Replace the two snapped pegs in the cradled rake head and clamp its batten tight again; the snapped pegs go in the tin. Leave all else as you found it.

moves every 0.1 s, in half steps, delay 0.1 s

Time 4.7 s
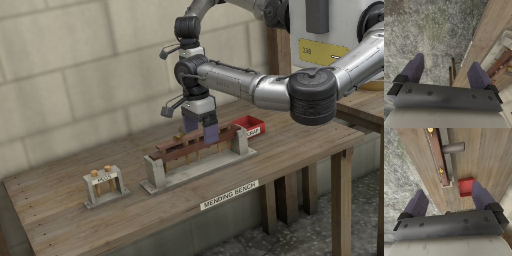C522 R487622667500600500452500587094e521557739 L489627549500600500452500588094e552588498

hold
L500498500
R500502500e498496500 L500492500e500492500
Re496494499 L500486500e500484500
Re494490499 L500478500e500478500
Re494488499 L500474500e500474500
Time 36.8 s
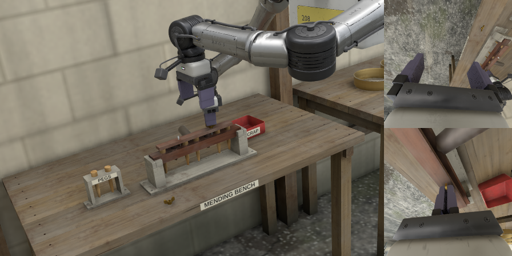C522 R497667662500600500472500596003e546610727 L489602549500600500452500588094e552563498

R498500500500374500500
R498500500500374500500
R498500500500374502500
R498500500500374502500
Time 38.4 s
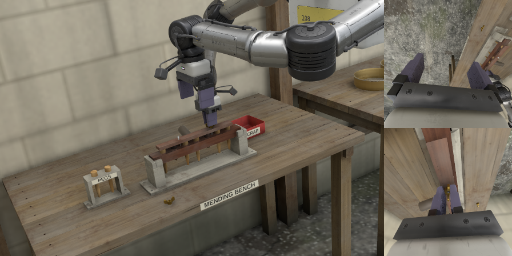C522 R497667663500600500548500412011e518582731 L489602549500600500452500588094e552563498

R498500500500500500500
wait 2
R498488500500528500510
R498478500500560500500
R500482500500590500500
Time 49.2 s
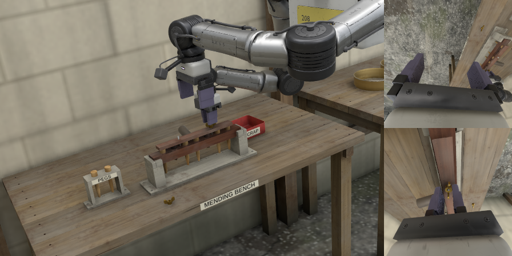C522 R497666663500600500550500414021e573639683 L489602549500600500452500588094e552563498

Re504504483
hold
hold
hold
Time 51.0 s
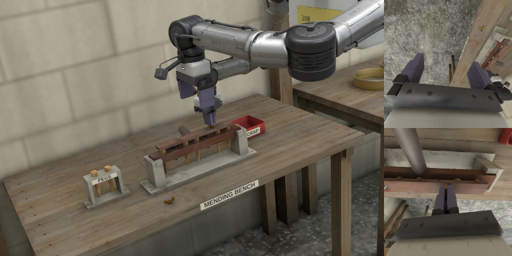C522 R496667662500600500567500575003e556620719 L489602549500600500452500588094e552563497

R502500502500374500500
R502500502500376498500
R502500502500376500500
R502500502500374500500
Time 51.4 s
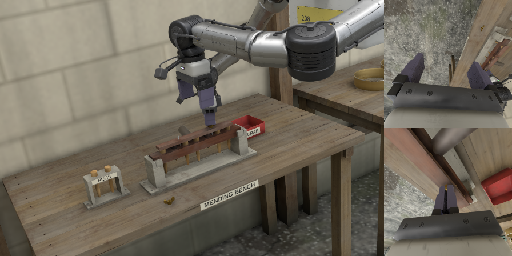C522 R496667662500600500483500599003e542606729 L489602549500600500452500588094e552563497

R500500502500374500500
R500500502500374500500
R500500502500374500500
R500500502500374500500
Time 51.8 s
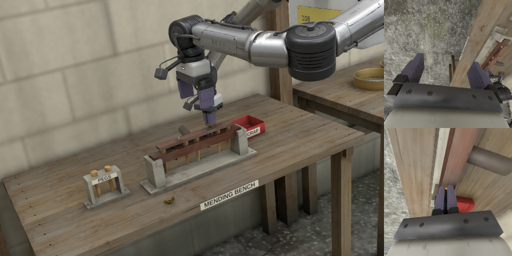C522 R497667662500600500413500549003e531595732 L489602549500600500452500588094e552563498

R500500502500374500500
R498500502500374500500
R498500502500374500500
R498500502500374502500
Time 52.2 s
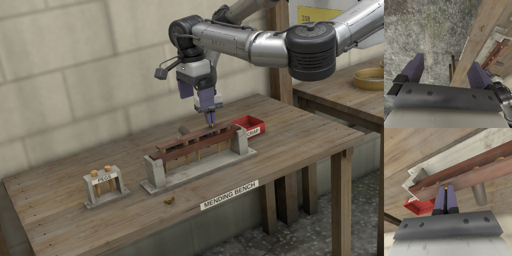C522 R497667662500600500408500462003e524588732 L489602549500600500452500588094e552563498

R498500502500374502500
R498500502500374500500
R498500502500374500500
R498500500500374500500
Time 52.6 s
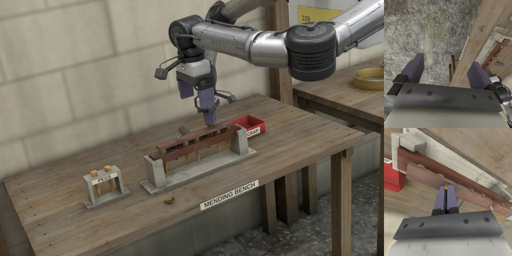C522 R497667662500600500472500404003e520584732 L489602549500600500452500588094e552563497

R498500500500374500500
R498500500500374500500
R498498500500382500500
R498494500500424500500
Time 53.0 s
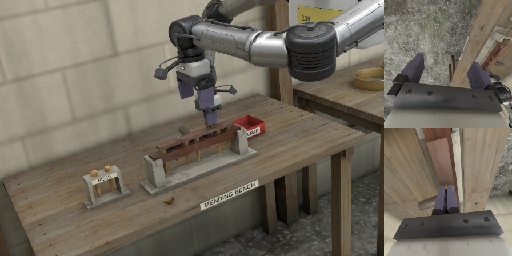C522 R497667662501600500558500418003e517581731 L489602549500600500452500588094e552563498

R498490500498470500500
hold
hold
hold
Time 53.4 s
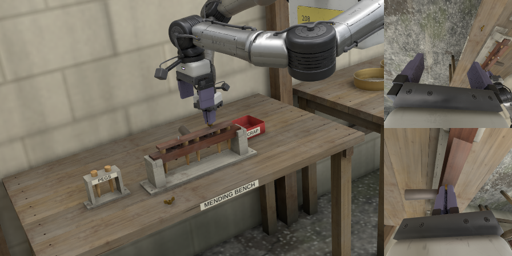C522 R497665663500600500582499442003e516579731 L489602549500600500452500588094e552563498

R504476497500526502500
R510454497502556502500
R525454492502588500500
R542472486500606498500
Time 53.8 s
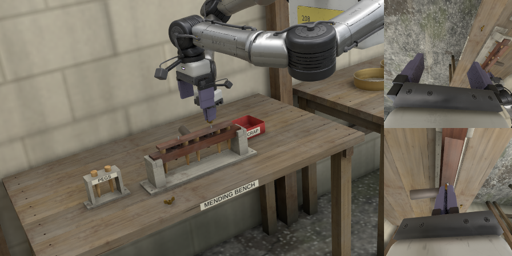C522 R498661662499600500569500428003e516577732 L489602549500600500452500588094e552563497

R562492481500616500500e521522505
R572510478500618500500
R583526474500620500500
R587536471500620500500
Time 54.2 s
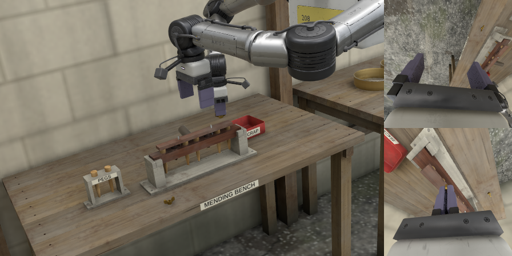C522 R509658659500600500498500400003e520580733 L489602549500600500452500588094e552563498

R589544473500620500500
R587550473500620500500
R577556477502618500500e593590485
R566562478502618500500
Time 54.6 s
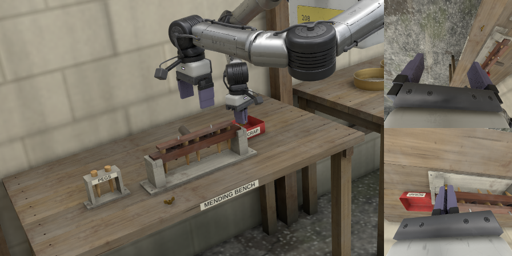C522 R527666653500600500423500436003e531596731 L489602549500600500452500588094e552563498

R554570484500620500500
R543578488500620500500
R531586491500620500500
R521592491500618502500
